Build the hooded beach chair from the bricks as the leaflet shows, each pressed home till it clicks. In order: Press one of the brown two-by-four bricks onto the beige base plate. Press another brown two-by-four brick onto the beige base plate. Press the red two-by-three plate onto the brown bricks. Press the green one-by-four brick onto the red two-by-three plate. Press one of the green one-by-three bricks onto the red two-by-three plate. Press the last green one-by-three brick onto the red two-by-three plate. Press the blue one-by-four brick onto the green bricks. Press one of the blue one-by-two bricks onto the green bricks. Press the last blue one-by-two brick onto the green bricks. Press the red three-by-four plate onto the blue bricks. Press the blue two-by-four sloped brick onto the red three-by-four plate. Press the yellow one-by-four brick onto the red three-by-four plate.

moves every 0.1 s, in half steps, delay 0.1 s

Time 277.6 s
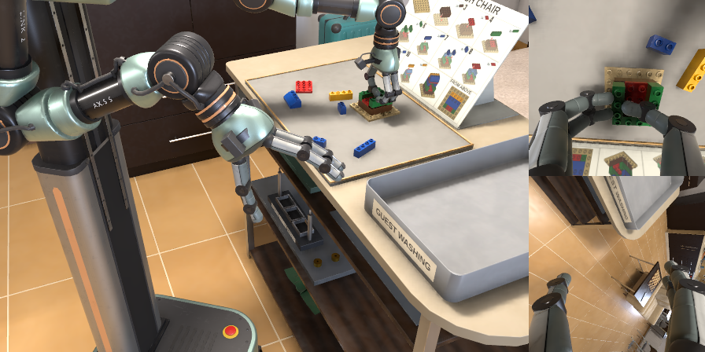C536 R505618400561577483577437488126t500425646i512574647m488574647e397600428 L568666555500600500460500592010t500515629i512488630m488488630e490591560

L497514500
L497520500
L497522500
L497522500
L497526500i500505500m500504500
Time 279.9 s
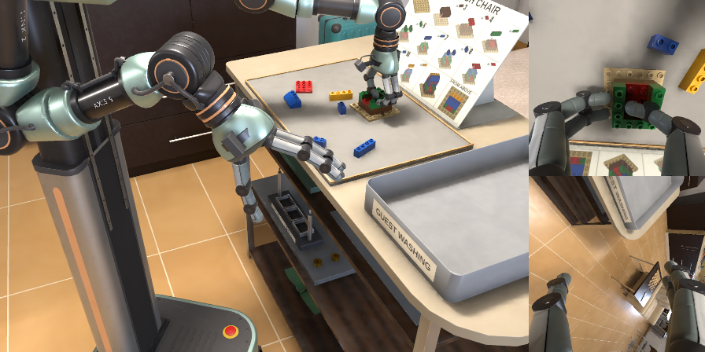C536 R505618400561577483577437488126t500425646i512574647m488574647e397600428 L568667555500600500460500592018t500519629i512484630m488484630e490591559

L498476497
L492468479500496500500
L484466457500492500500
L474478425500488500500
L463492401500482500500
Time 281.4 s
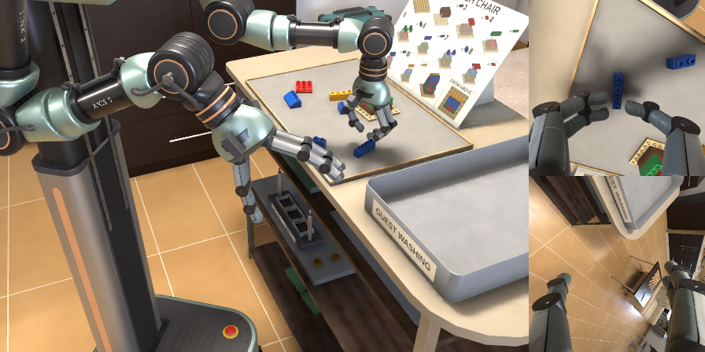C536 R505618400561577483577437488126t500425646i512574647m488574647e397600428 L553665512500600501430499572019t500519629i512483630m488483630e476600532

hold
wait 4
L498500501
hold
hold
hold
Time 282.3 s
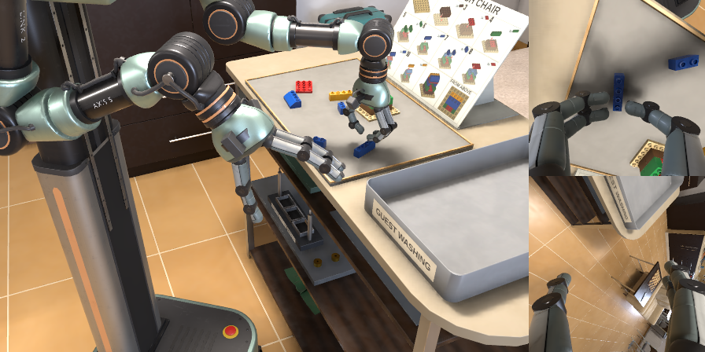C536 R505618400561577483577437488126t500425646i512574647m488574647e397600428 L553666512500600501431499572019t500519629i512483630m488483630e476600532

hold
L498498501
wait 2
L498510501
L498522501
L500526500
L498524501
L498520501
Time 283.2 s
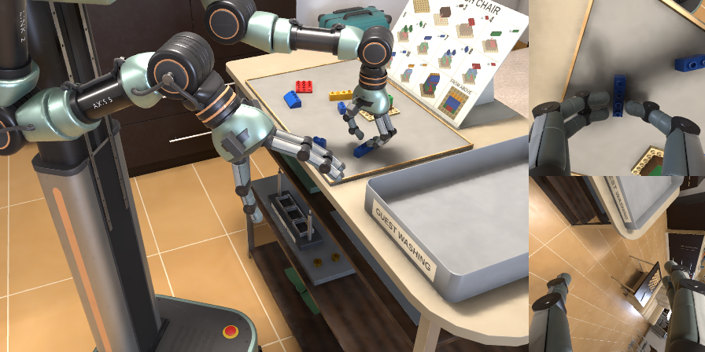C536 R505618400561577483577437488126t500425646i512574647m488574647e397600428 L553670512500600501431499572019t500519629i512483630m488483630e477600532

L498514501
L498506501
hold
hold
Lt500494500i500504500m500504500
Lt500493500i500505500
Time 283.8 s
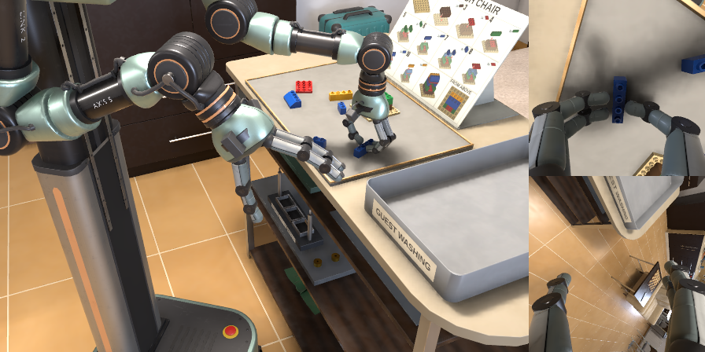C536 R505618400561577483577437488126t500425646i512574647m488574647e397600428 L553673512500600501431499572019t500519629i512483630m488483630e477600532

Lm500505500
Lt500501500i500505500m500505500
Lt500502500i500501500m500500501
Lt500499498i500501499m500501499
Lt500496498i500500499
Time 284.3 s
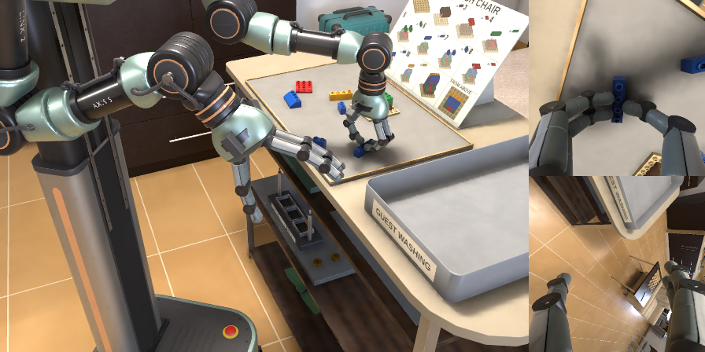C536 R505618400561577483577437488126t500425646i512574647m488574647e397600428 L553673512500600501431499572011t500516630i512488631m488488631e477600532

L497492500t500495498i500501500m500502499
L497482500t500496499
L500470503i500503499m500503499
L503460510500506500500t500496498i500504498m500504498
L509462530498522501500m500505498
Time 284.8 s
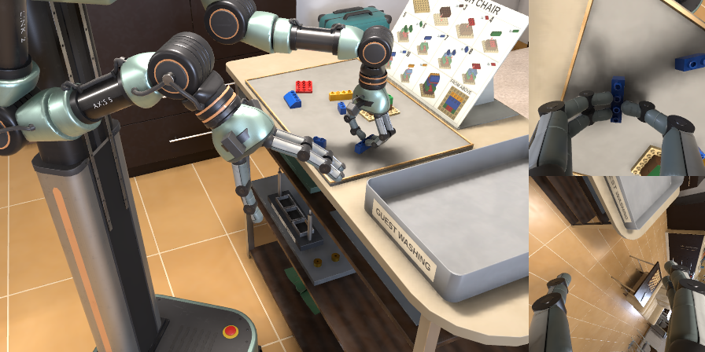C536 R505618400561577483577437488126t500425646i512574647m488574647e397600428 L553669512500600501431500572010t500514629i512487631m488487631e477600532

L518468556498540501500t500495498i500505498
L525474573500556500500
L529476585500566500500t500494496i500506497m500506497
L530478587500574500500
L530480589500582500500
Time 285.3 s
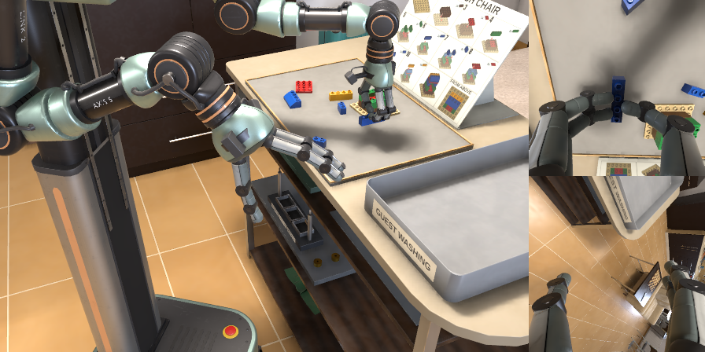C536 R505618400561577483577437488126t500425646i512574647m488574647e397600428 L559661530500600500472500596010t500514630i512488631m488488631e481599544

L530484587500586500500
L528488583500588500500
L526490577500590500500
L522492568500586500500
L519494558500578500500
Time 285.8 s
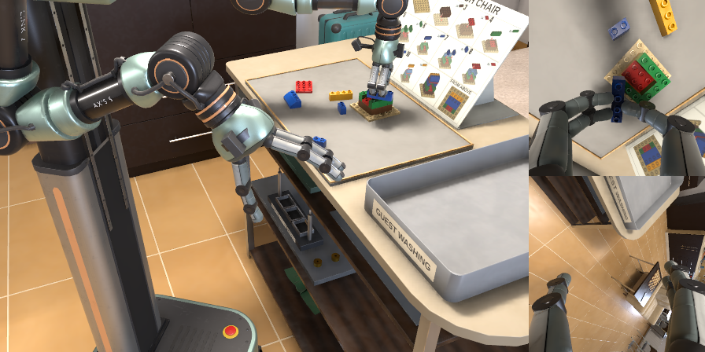C536 R505618400561577483577437488126t500425646i512574647m488574647e397600428 L568658553499600500551500586010t500514630i512488631m488488631e488592559

L517494547502572499500
L512498541502564499500t500492495
L508504529499550498500
L503508518500532500500
L500508507500514500500
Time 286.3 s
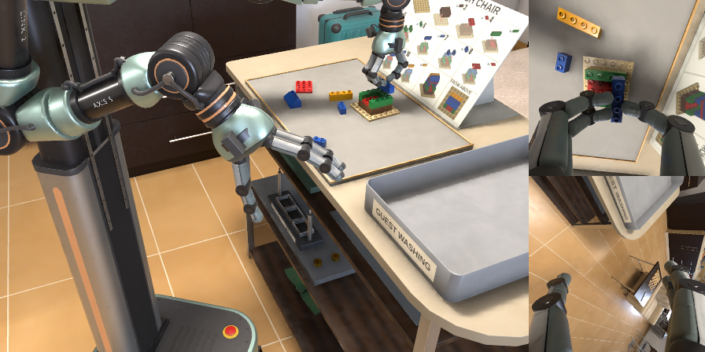C536 R505618400561577483577437488126t500425646i512574647m488574647e397600428 L572658564500600500590500544010t500514630i512488631m488488631e493588565

hold
hold
L498498497
hold
L497498500
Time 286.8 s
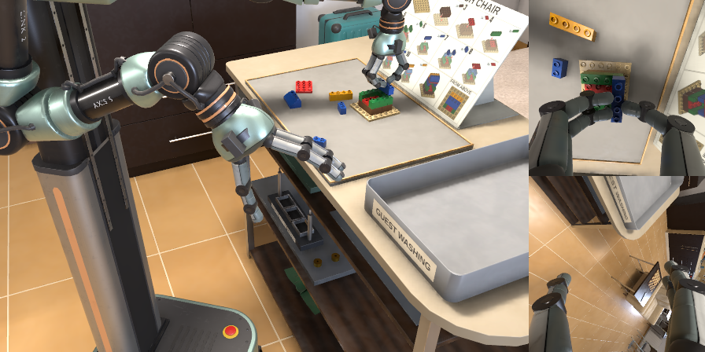C536 R505618400561577483577437488126t500425646i512574647m488574647e397600428 L572660564500600500591500541010t500514630i512488631m488488631e494587565

hold
L497498500500502500500
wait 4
L499496498
hold
hold
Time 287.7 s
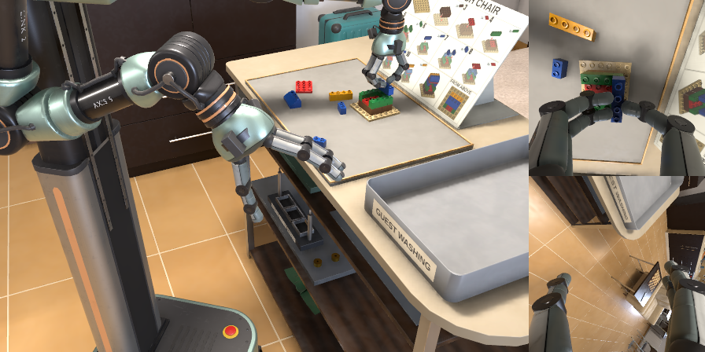C536 R505618400561577483577437488126t500425646i512574647m488574647e397600428 L572660564500600500592500540010t500514630i512488631m488488631e494587564

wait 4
L499500498
L500502497
L500502497
L499502498
L497504500
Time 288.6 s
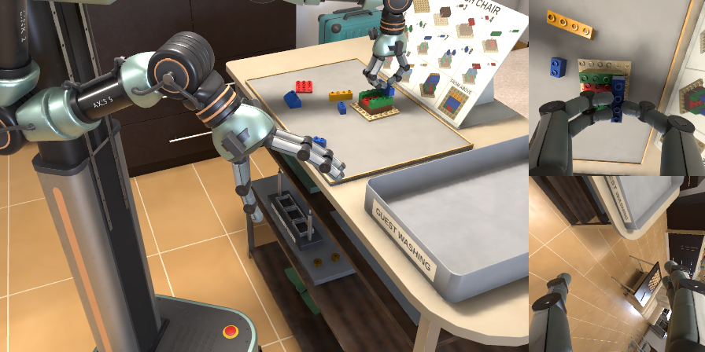C536 R505618400561577483577437488126t500425646i512574647m488574647e397600428 L572660564499600500592501540010t500514630i512488631m488488631e494587564

L497504500
L497508500
L497514500
L496520501
L494526499
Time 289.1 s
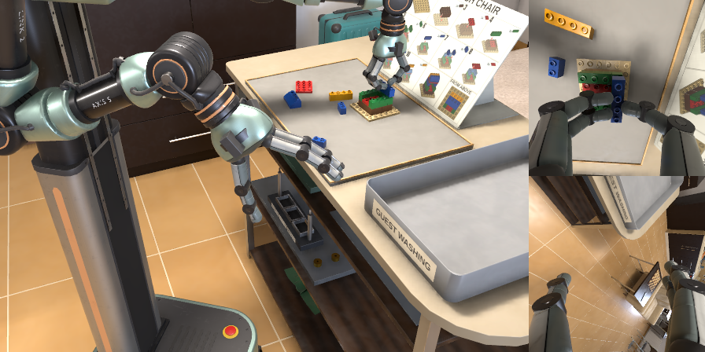C536 R505618400561577483577437488126t500425646i512574647m488574647e397600428 L573661564500600500592500540010t500514629i512487630m488487630e495587563

L494530499
L494534499t500493498
L494538499
L492540499
L489538498
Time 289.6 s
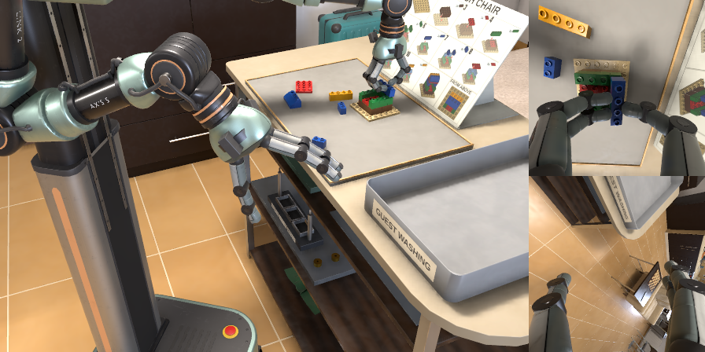C536 R504618399561577483577437488126t500425646i512574647m488574647e397600428 L573662564501600500592499540011t500515626i512486630m488486630e496587562

L489532498
L489516498
L490500497
L490498497
hold
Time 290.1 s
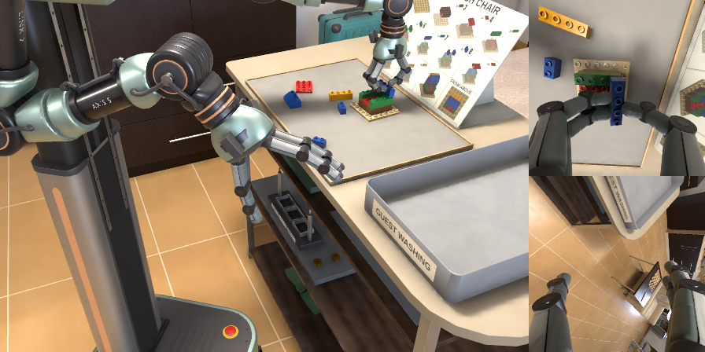C536 R505619400561577483577437488126t500425646i512574647m488574647e397600428 L573662564500600500592500540011t500514628i512486631m488486631e495587563

hold
hold
Lt500495498i500504498m500504498
hold
hold
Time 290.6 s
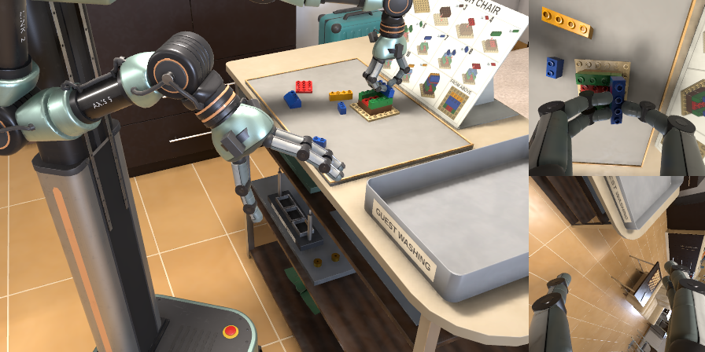C536 R505618400561577483577437488126t500425646i512574647m488574647e397600428 L573662564500600500592500540011t500514629i512487631m488487631e495587563

L494498499
L494496499
L497490500
L497486500
L497486500t500494496i500505498
L497488500
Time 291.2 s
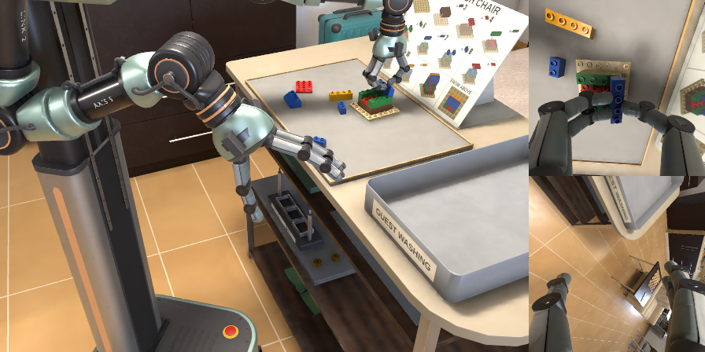C536 R505618400561577483577437488126t500425646i512574647m488574647e397600428 L572661564500600500592500540010t500514629i512487631m488487631e494587564

hold
Lt500493496i500506498m500506498
Lt500492495i500506497
hold
hold
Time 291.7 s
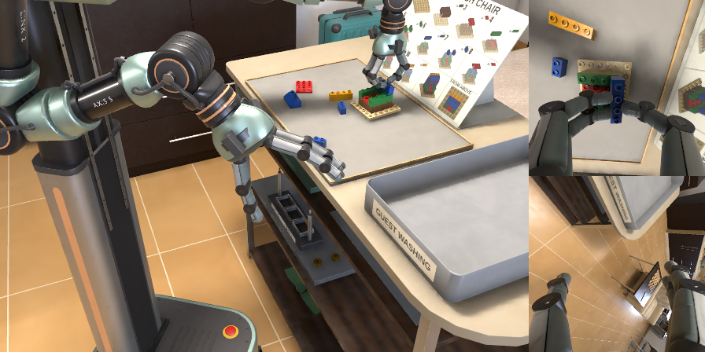C536 R505618400561577483577437488126t500425646i512574647m488574647e397600428 L572659564500600500592500540010t500514629i512487632m488487632e494587564

hold
hold
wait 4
L493496515
L489496533
L483496559
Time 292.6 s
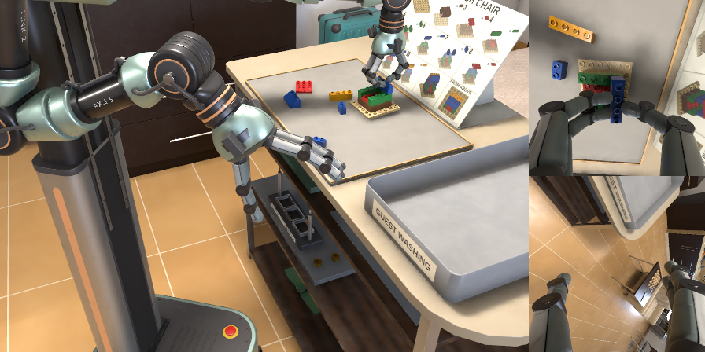C536 R505618400561577483577437488126t500425646i512574647m488574647e397600428 L572659566500600500592500540010t500514629i512487632m488487632e493587565

L478496580
L475502585
L476512579
L485530550
L492546523t500491494i500505498
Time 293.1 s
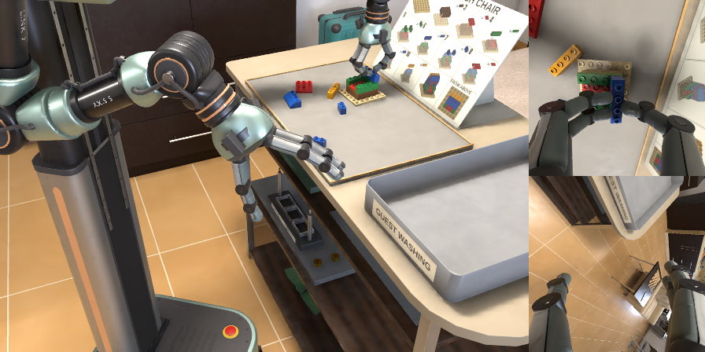C536 R505618400561577483577437489126t500425646i512574647m488574647e397600428 L566662587500600500592500540010t500514629i512487631m488487632e490583576

L495552506t500494497i500508496m500508496
L495560506
L498548504
L496550505
L496550505
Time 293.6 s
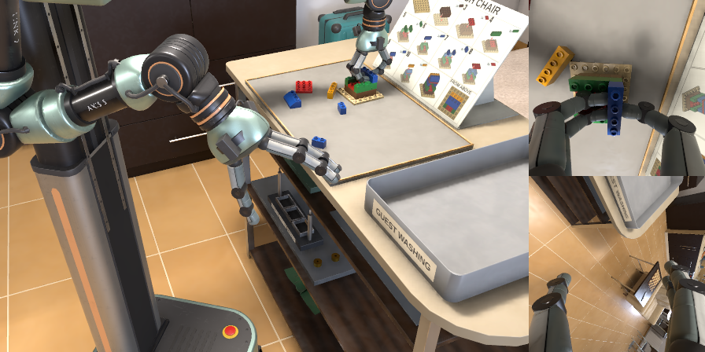C536 R503618398561577483576436488126t500425646i512574647m488574647e397600428 L566667587501600500592499540011t500512624i512484629m488484630e494582574

hold
hold
L510510507
hold
hold
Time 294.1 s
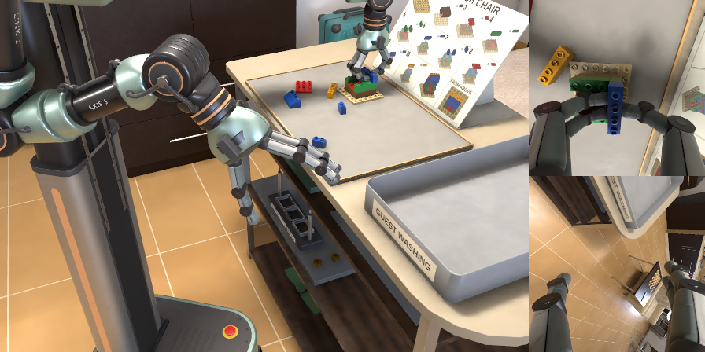C536 R504619399561577483577437488126t500425646i512574647m488574647e397600429 L567666588500600500592500540010t500512625i512485630m488484631e494582573

hold
hold
L501500502
hold
hold
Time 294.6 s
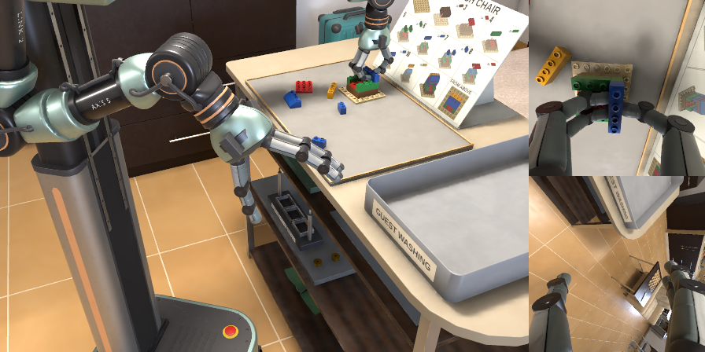C536 R505618399561577483577437488126t500425646i512574647m488574647e397600428 L568666588500600500592500540010t500512626i512485631m488485632e494582574

hold
hold
L500498500500500500500
hold
hold
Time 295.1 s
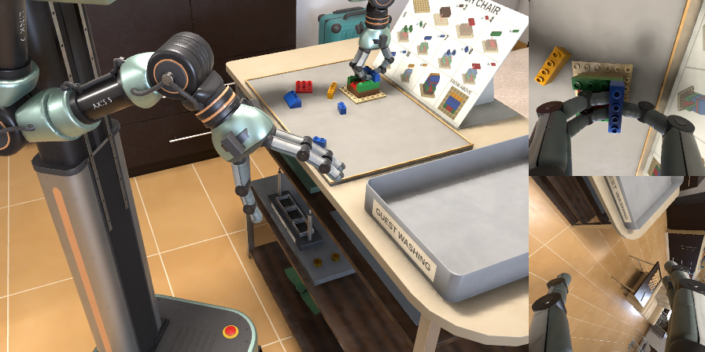C536 R505618400561577483577437488126t500425646i512574647m488574647e397600428 L568666588500600499592501540010t500512627i512485631m488485632e494582574

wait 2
Li500507497m500507496
L497500500t500498500i500503499m500503499
Lt500501500i500499500m500499500
Lt500502500i500498500m500498500
Lt500503501i500497500m500497500
Lt500503501i500498500
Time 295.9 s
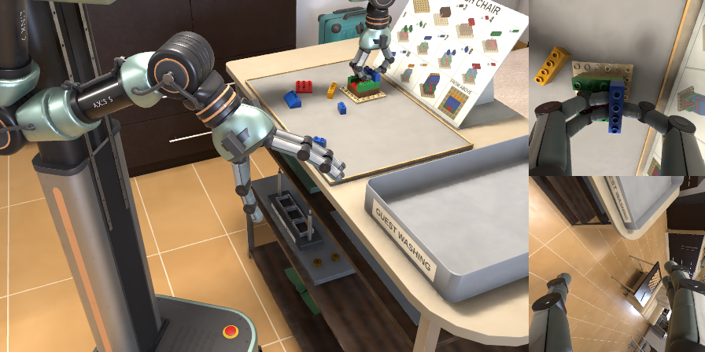C536 R505618400561577483577437488126t500425646i512574647m488574647e397600428 L568666589499600500592501540012t500513626i512484631m488484632e494582574

hold
Lt500503501
L497500500t500503501i500498500
L492518499t500504502
L485536496
L482528496i500498502
